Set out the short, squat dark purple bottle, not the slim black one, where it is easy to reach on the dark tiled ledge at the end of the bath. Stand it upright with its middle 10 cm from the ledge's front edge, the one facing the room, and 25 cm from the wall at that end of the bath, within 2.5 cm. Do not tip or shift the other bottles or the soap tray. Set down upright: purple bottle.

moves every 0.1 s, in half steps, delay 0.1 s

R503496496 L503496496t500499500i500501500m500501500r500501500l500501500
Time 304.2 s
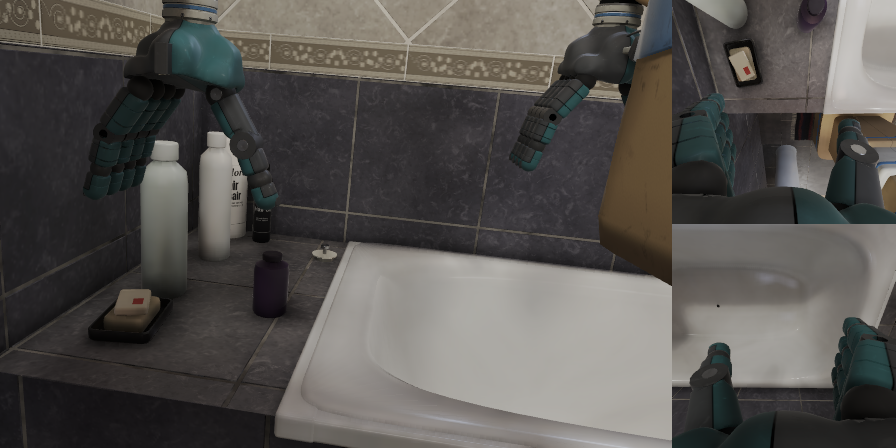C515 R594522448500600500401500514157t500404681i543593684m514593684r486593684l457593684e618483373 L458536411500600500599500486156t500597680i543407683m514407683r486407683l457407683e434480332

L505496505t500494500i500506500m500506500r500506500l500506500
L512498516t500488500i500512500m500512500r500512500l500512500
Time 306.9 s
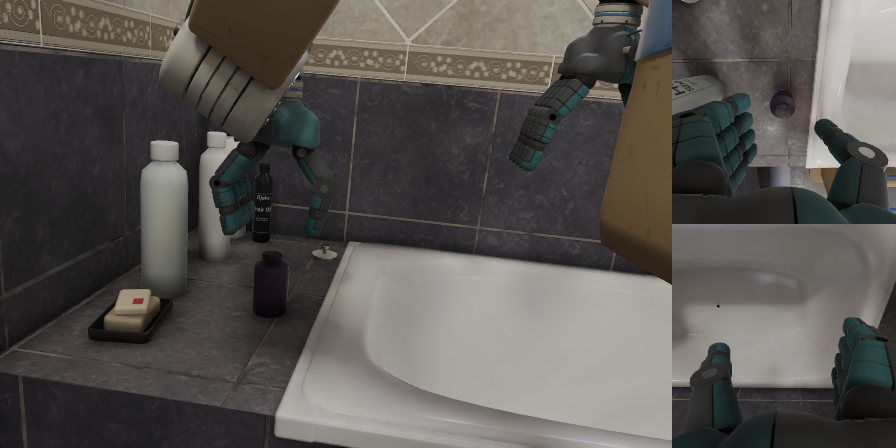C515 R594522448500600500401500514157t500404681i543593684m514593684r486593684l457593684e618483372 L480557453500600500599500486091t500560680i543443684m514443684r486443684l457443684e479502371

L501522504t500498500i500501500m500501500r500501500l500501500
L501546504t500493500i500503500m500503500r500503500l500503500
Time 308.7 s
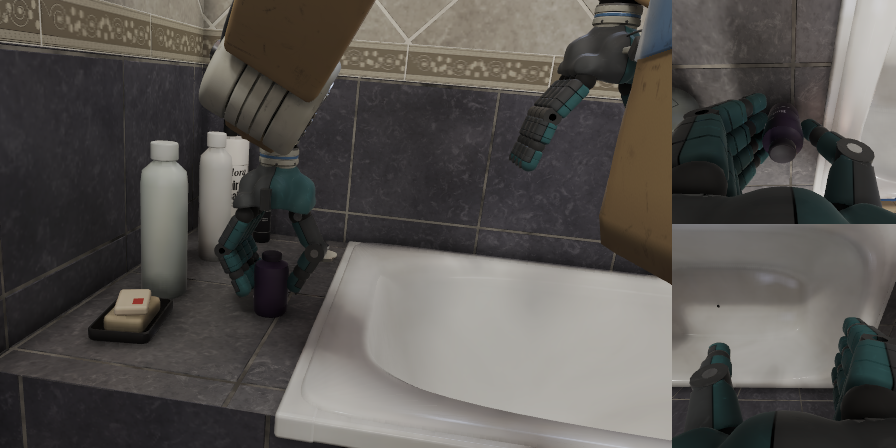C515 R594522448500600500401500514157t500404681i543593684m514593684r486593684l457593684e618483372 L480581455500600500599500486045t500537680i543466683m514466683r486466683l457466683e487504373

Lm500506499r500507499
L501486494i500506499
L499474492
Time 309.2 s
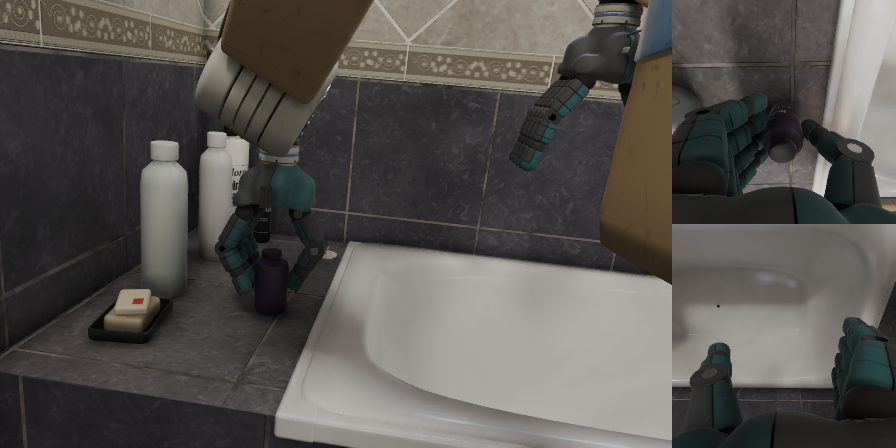C515 R594522448500600500401500514157t500404681i543593684m514593684r486593684l457593684e618483372 L480579455500600500599500486044t500537680i543467683m514467683r486467683l457467683e486505372

L472452423
L468466408
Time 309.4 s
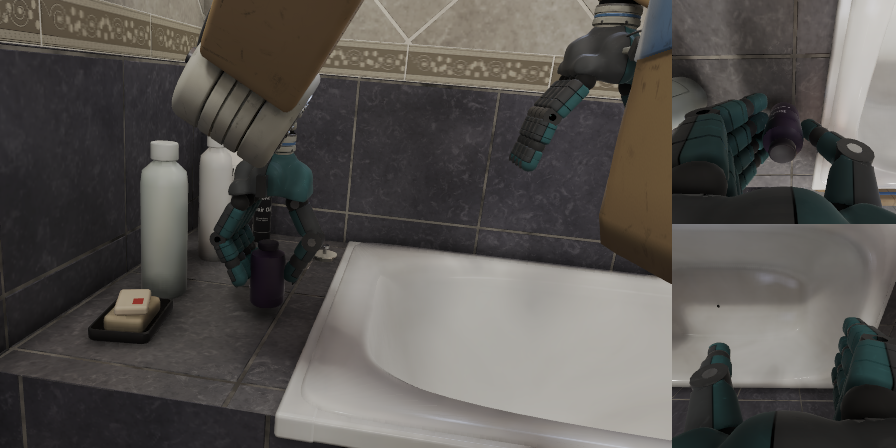C515 R594523448500600500401500514157t500404681i543593684m514593684r486593684l457593684e618483372 L478574450499600500599501486044t500537680i543467683m514467683r486467683l457467683e480508367

L465482401
L463492401
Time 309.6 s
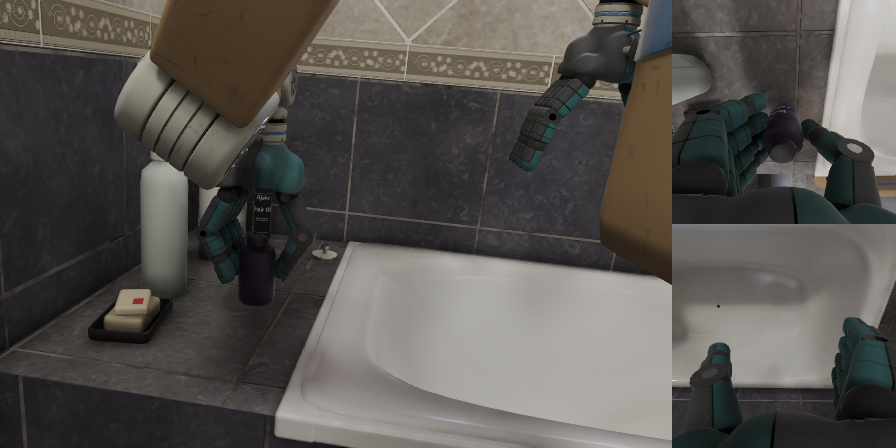C515 R594522448500600500401500514157t500404681i543593684m514593684r486593684l457593684e618483372 L475571441499600501599501486044t500537680i543467683m514467683r486467683l457467683e472511357

L463502403
L466512409
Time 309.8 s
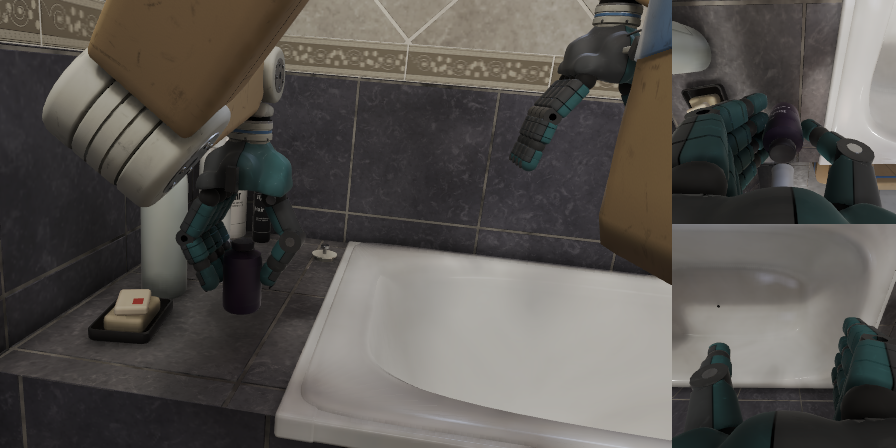C515 R594522448500600500401500514157t500404681i543593684m514593684r486593684l457593684e618483373 L471570430499600501599501486044t500537680i543467683m514467683r486467683l457467683e464512347

L472522423
L479528442
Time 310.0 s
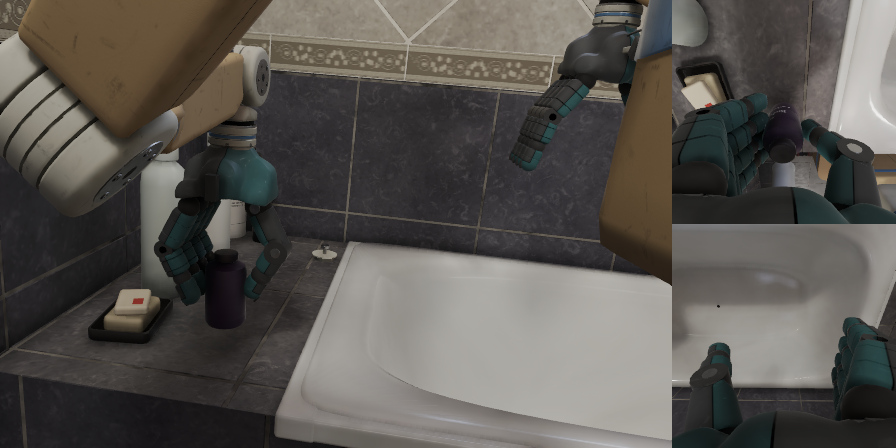C515 R594522448500600500401500514157t500404681i543593684m514593684r486593684l457593684e618483373 L467572420499600501599501486044t500537680i543467683m514467683r486467683l457467683e457512338

L490526464
L495520483
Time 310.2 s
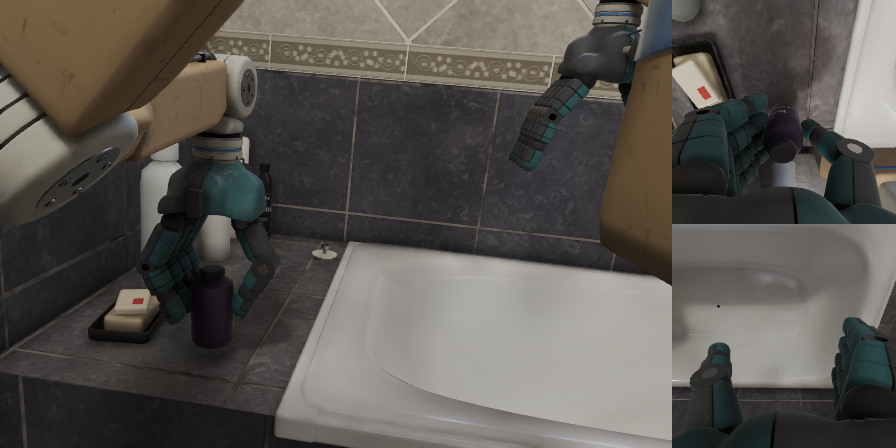C515 R594522448500600500401500514157t500404681i543593684m514593684r486593684l457593684e618483373 L465575414499600500599501486044t500537680i543467683m514467683r486467683l457467683e454512331

L499510494
hold
